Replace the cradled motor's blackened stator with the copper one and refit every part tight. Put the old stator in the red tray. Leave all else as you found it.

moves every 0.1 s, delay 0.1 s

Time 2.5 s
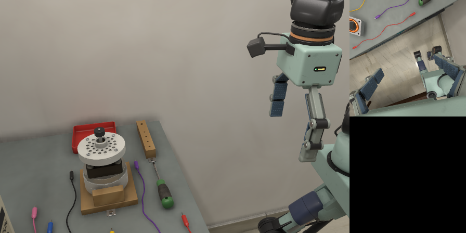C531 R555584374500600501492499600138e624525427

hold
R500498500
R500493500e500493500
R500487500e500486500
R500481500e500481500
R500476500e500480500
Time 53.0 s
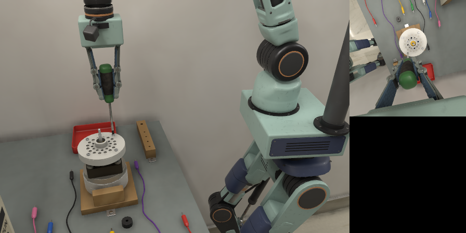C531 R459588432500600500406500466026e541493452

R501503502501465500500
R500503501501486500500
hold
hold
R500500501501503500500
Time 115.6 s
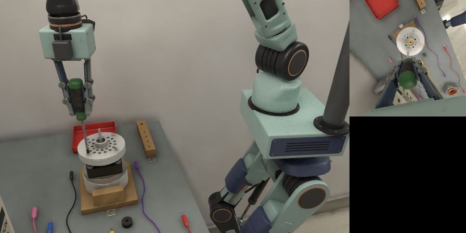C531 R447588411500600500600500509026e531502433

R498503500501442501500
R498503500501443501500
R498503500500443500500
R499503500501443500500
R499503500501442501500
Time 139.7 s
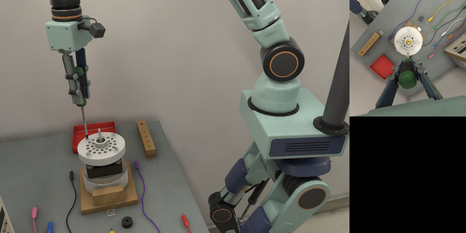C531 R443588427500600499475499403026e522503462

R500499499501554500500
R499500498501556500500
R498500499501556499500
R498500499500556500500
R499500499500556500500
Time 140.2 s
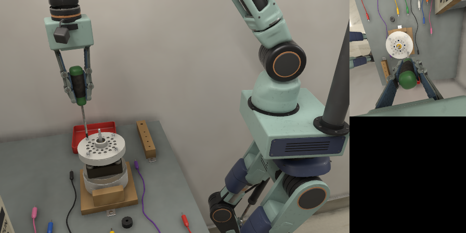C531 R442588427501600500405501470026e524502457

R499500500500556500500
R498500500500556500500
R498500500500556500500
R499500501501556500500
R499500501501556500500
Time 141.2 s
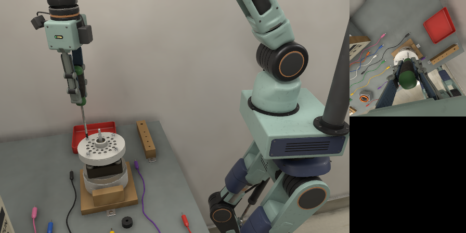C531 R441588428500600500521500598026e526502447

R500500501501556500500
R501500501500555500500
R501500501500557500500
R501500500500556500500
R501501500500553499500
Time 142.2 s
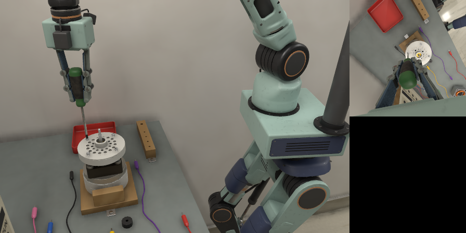C531 R442588428500600500600500499026e528502440

R498504501500443500500
R498504501500442500500
R499504500500442501500
R500503500501443501500
R499503499501442501500
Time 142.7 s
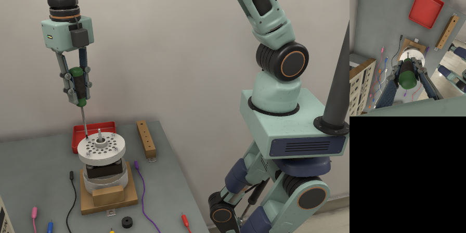C531 R442588428500600500551501586026e526502445

R499503500501443500500
R500503500500443500500
R500503500500442501500
R501503500501442501500
R501503500501442501500
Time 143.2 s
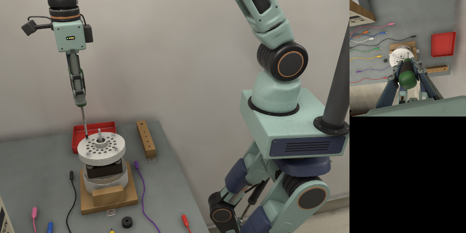C531 R442588427500600500452500588026e525502450

R501503501501442500500
R500503501500442500500
R501503502501443500500
R501503502501443501500
R501503502501442501500
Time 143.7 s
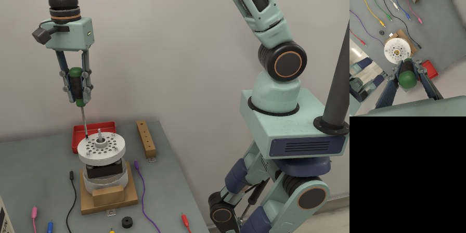C531 R442588427500600500400500502026e524502455

R500503502501443500500
R500503503501443500500
R501503503500442500500
R501503503500447501500
R500503502501466500500
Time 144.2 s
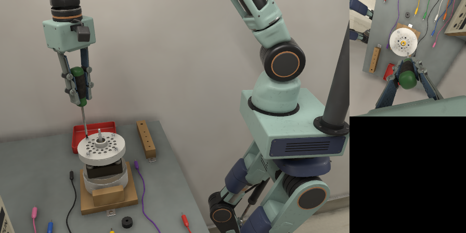C531 R443588427500600499448499415026e523503460

R499503501501487500500
hold
hold
R500500501501503500500
R500498501501510500500
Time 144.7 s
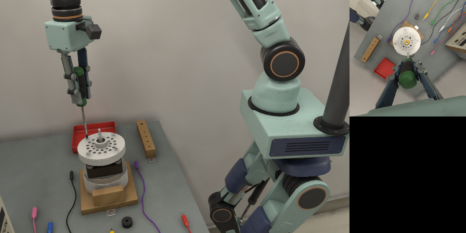C531 R443588427500600499465499406026e523503462

R499497501501528500500
R499497500501546500500
R499499500501553499500
R499500499501555499500
R499500499500556500500
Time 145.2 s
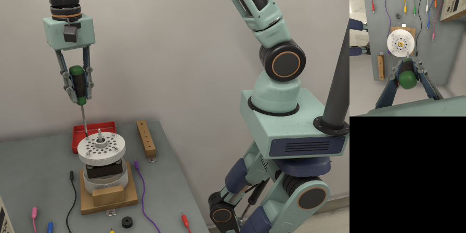C531 R442588427500600500413500451026e524502458

R499500499500557500500
R499500499500556499500
R499500500500556499500
R499500500500556500500
R499500501500556500500
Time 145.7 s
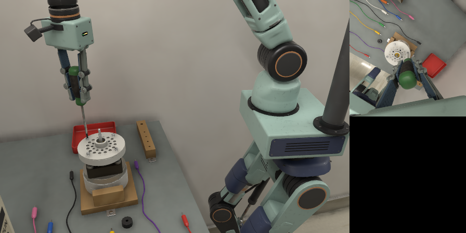C531 R442588427500600500409500542026e524502453

R499500501500556500500
R499500501500556499500
R499500501501556499500
R499500501501556500500
R500500501501556500500
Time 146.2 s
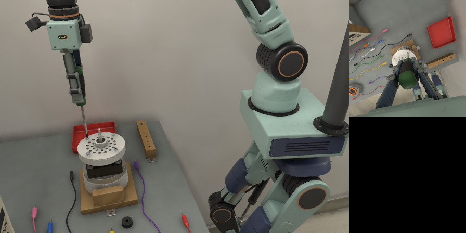C531 R441588428501600500501500600026e525502448

R500500502500556500500
R500500501500555500500
R501500501501557500500
R501500501501556500500
R501500501500556500500
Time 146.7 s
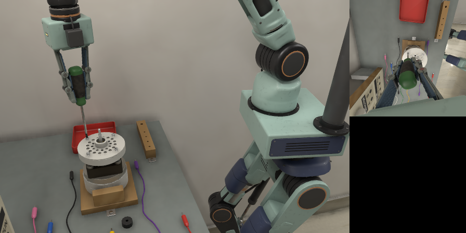C531 R442588428500600500587500549026e527502444

R501500501500556499500
R501501500501554499500
R501503499501541500500
R501505500501522500500
R500505501500490500500
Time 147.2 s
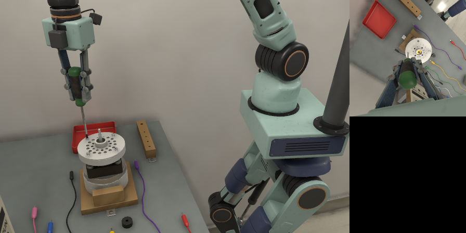C531 R442588428500600500593500463026e528502439

R499504501500460500500
R498504501501446501500
R498504501501443501500
R498503501501442500500
R498503500501443500500
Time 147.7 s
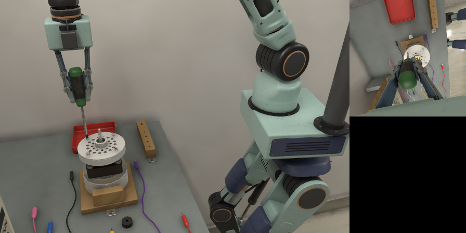C531 R442588428500600500592500539026e527502442

R499503500501443501500
R499503500500443501500
R499503501500443500500
R499503500501442500500
R500503500501443501500
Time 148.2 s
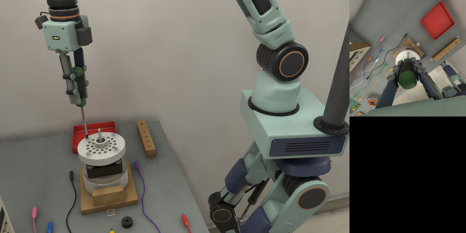C531 R441588427500600500513500599026e526502447

R500503500501443501500
R500503501501442500500
R500503501501442500500
R501503501501442501500
R501503501501442501500
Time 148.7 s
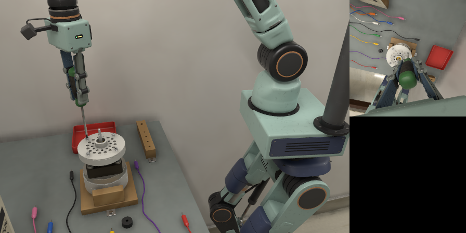C531 R442588427500600500421500562026e525502452

R501503501501441500500
R501503502501442500500
R501503503500443500500
R501503503501443500500
R501503502501443500500
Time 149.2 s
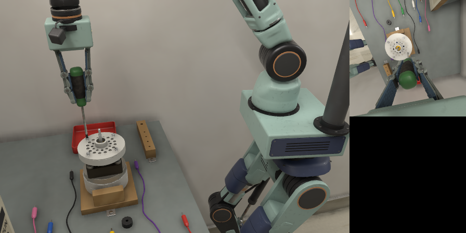C531 R443588427500600499408500462026e524502457

R501503502501447500500
R500503503501466500500
R500503502501486500500
hold
hold
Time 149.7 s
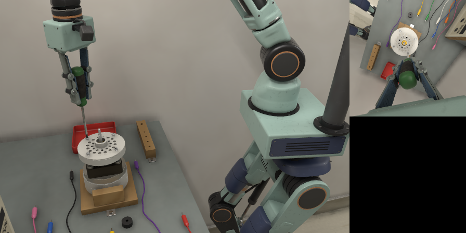C531 R443588427500600500446499416026e523503461

R499500501501503500500
R499498501501510500500
R499497501501528500500
R499497500501546500500
R499498500501554500500
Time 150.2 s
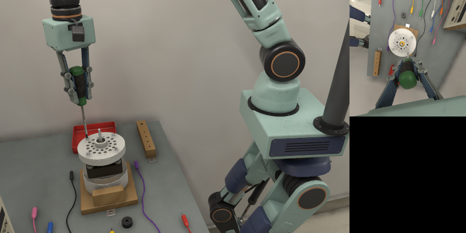C531 R443588427500600500424499435026e523502460

R499500499501556499500
R499500499500556499500
R499500500500556500500
R499500500500556500500
R499500500500556500500
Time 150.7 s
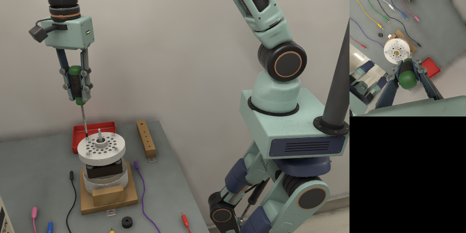C531 R442588427500600501405500533026e524502454

R499500500500556499500
R499500500500556500500
R499500501500556500500
R499500501500556500500
R499500501500556500500
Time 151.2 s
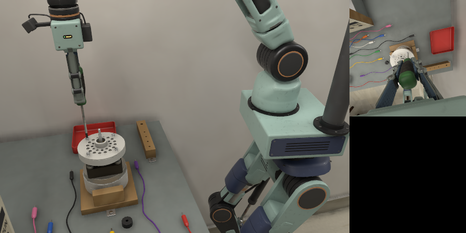C531 R442588427500600500481500598026e525502449

R500500501500556499500
R501500502500557499500
R500500501500556500500
R501500501500556500500
R501500501501556500500
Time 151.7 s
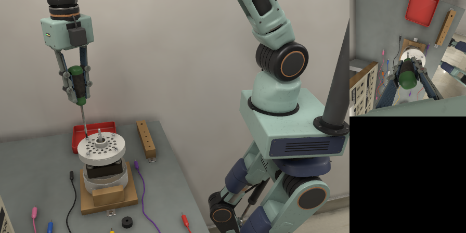C531 R442588428500600500575500566026e527502445

R501500501501557499500
R501500501500556499500
R501500500500555499500
R502501500501553500500
R501503499501541500500
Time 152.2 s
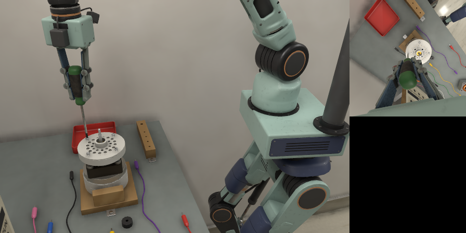C531 R442587429500600500594500467026e528502440

R501505500500522500500
R499505501500490500500
R499504501501460500500
R498503501501445500500
R498503501501443500500
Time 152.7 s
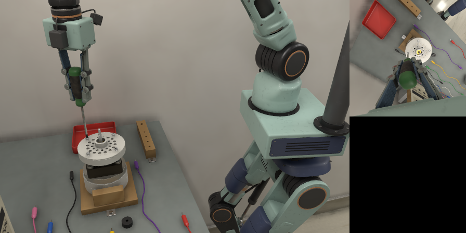C531 R442588428500600500597500476026e528502439

R499503501500442501500
R499503501500443501500
R499503500501442501500
R498503500501442500500
R499503500501442500500
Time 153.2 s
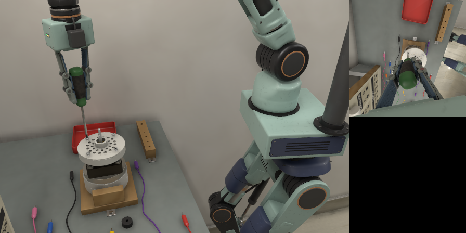C531 R442588428500600500570500572026e527502444

R499503500500442501500
R500503500500443501500
R499503500501442501500
R500503500501443500500
R500503500501442501500
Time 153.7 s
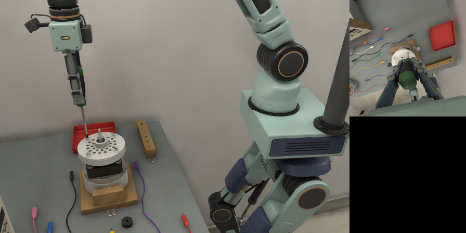C531 R442588427500600500473500596026e525502449

R501503501500442501500
R500503501501443500500
R500503501501443500500
R501503501501442501500
R501503502500443501500
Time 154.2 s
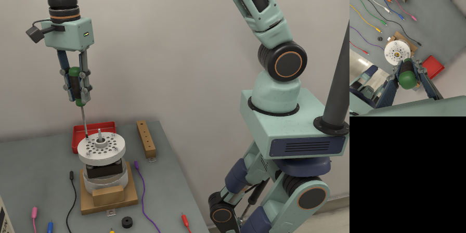C531 R442588427500600500403500525026e524502454

R501503502501442500500
R500503502501442500500
R501503502501447500500
R501503502501465500500
R500503502501486500500
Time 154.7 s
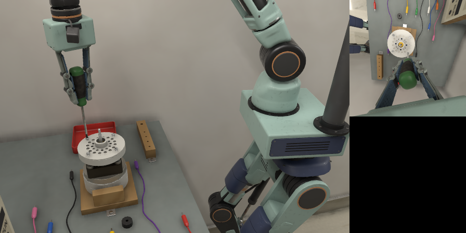C531 R443588427500600500426500433026e523502459

hold
hold
R500500501501503500500
R500498501501510500500
R499497501501526500500
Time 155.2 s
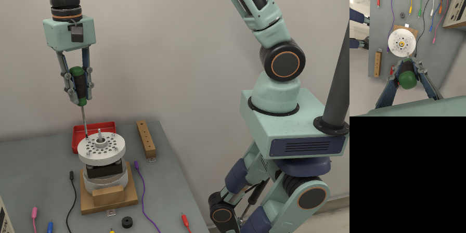C531 R443588427500600500427500432026e523502460

R499497500501541499500
R499499500501549499500
R499500499500551500500
R499500499500551500500
R499500500500550500500
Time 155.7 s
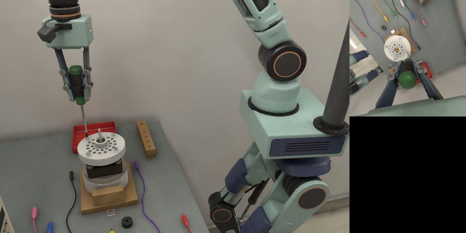C531 R442587427500600500400500496026e524502456

R499500500500550499500
R499500500500550500500
R499500500500551500500
R499500501500551500500
R499500501500550499500
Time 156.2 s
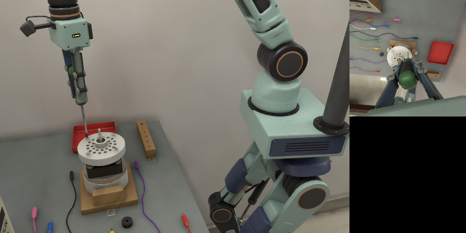C531 R442587427500600500447500585026e525502451

R499500501500550499500
R499500501500551500500
R500500501501550500500
R501500501501551500500
R500500501500549500500
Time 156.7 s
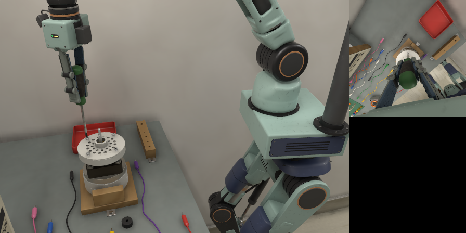C531 R441587428500600500537500593026e526502447

R500503501500538500500
R500505501500521500500
R500505500501489500500
R499503500501461500500
R499503500501447501500
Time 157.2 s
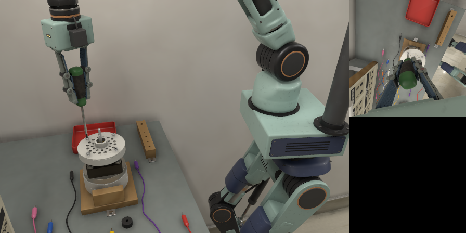C531 R442588428500600500562500579026e526502445

R499503500500444501500
R499503500500443501500
R499503500501444500500
R500503500501443501500
R501503500501443501500
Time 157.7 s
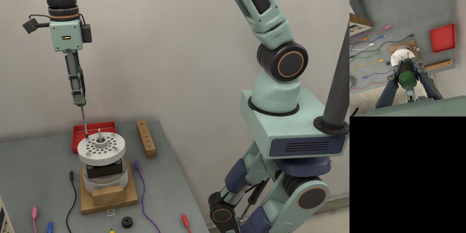C531 R442588427500600500466500594026e525502449

R501503501500443501500
R500503501500443500500
R500503501501443500500
R501503501501444501500
R501503501501443501500
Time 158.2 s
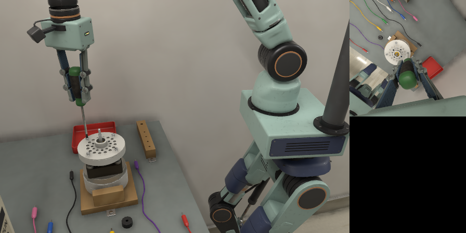C531 R442588427500600500402500519026e524502454

R501503502500443500500
R501503502500443500500
R501503502501444500500
R501503502501444501500
R500503503500444500500
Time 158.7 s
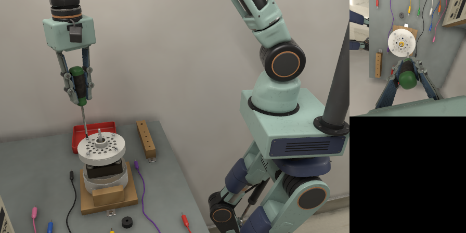C531 R443588427500600500433500426026e523502459

R500503503500443500500
R500503502501447500500
R500503502501466500500
hold
hold
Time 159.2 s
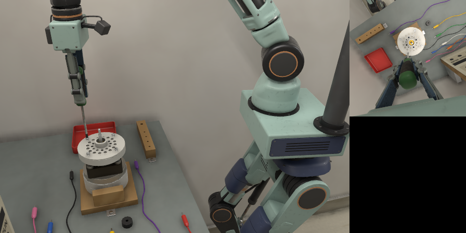C531 R443588428500600499507499400026e522504465

hold
R500497501501498500500
R500492501
R501489501
R501489500
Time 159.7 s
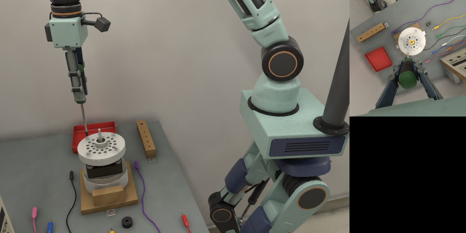C531 R443586428500600500508500400026e522503465

R502483504500504500500
R504477510500512500500
R510490522500528499500
R515509533500542499500
R517520539500549500500
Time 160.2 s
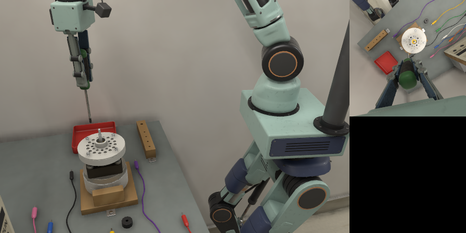C531 R446580435500600500479500402026e526500465

R517521540500550500500
R518522540500550499500
R517522539500550499500
R517521540500550500500
R518521540500550501500
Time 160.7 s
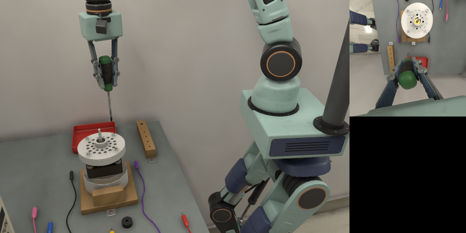C531 R455592456500600499409500458026e538494467

R518521540500551501500
R517521540500550500500
R517522540500550501500
R517522540500550501500
R517521538500550502500
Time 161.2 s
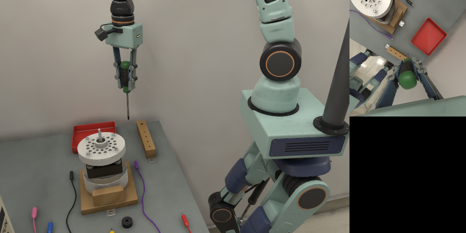C531 R465604478497600500413497549026e544492469

R516520538500548502500
R514517533500541501500
R511513525500532501500
R507508514500519500500
hold
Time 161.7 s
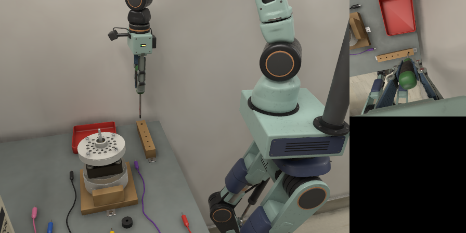C531 R472613495495600503470496595026e544492471

hold
hold
R499509500
R499519500
R499523499500500501500
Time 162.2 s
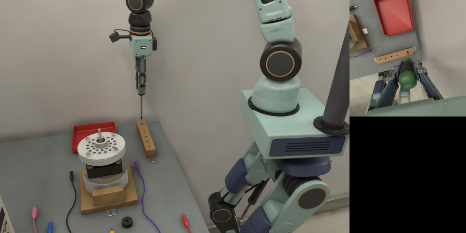C531 R472616495495600503472496596026e543492471

R500520499
R502514499502500502500
R504510499503500504500
R505507497503500505500
R505506498502500505500
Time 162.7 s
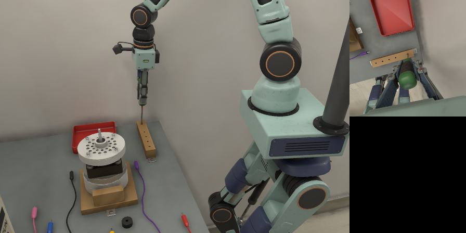C531 R473624494491599506472492596026e540494472

R504507498502500504500
R504507498502500504500
R502504499502500503500
hold
hold
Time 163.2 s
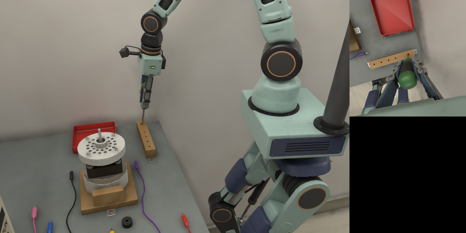C531 R475627493484598509473487595026e542493470

R500502501500500500529
hold
hold
hold
hold
